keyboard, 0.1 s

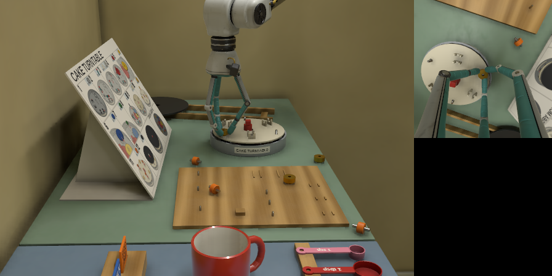R 38 406 1151, 1 100 0, -97 1 23, 18, tips 0 -15 199, 15 3 199, -12 12 199. Base. Camera 459, 0 35 94, 100 1 0

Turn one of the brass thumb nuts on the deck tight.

> e7 x15 index 0 1 0
